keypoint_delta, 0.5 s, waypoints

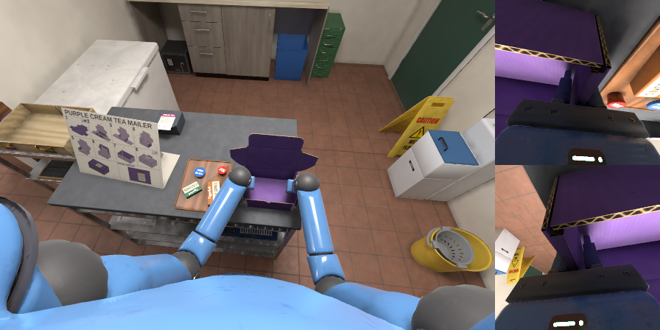R 204 812 406, 4 93 37, -99 -1 12, 24. L -16 811 429, 4 93 37, -99 0 11, 24. Base. Camera 836, 0 84 55, 100 0 0

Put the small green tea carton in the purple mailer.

R505420495508499502496499503 L486422493505501502504501498 B500500500
